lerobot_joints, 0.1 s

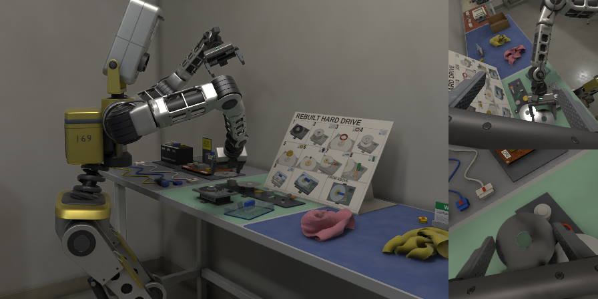R joints 110 5 -130 89 -13 19 -66, 434 133 878, -1 70 -71, 100 2 0, 89. L joints 102 47 -52 77 -50 93 -60, 450 171 1259, 9 -84 -53, -91 15 -39, 110. Torso joints 344. Base. Camera -43 -1687 1259, 25 96 -16, 97 -25 0
{"right_j1.pos": 109.6, "right_j2.pos": 4.8, "right_j3.pos": -129.8, "right_j4.pos": 89.2, "right_j5.pos": -13.2, "right_j6.pos": 19.3, "right_j7.pos": -66.4, "right_grip.pos": 81, "left_j1.pos": 102.4, "left_j2.pos": 47.2, "left_j3.pos": -51.8, "left_j4.pos": 76.6, "left_j5.pos": -49.8, "left_j6.pos": 92.7, "left_j7.pos": -59.7, "left_grip.pos": 100, "t1.pos": 343.8, "forward.pos": 0.0, "left.pos": 0.0, "turn_left.pos": 0.0}

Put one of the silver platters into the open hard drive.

{"right_j1.pos": 115.8, "right_j2.pos": 10.2, "right_j3.pos": -134.1, "right_j4.pos": 104.6, "right_j5.pos": -12.6, "right_j6.pos": 7.5, "right_j7.pos": -62.0, "right_grip.pos": 79, "left_j1.pos": 102.5, "left_j2.pos": 47.2, "left_j3.pos": -51.8, "left_j4.pos": 76.6, "left_j5.pos": -49.8, "left_j6.pos": 92.7, "left_j7.pos": -59.7, "left_grip.pos": 100, "t1.pos": 343.8, "forward.pos": -0.1, "left.pos": 0.0, "turn_left.pos": 0.0}
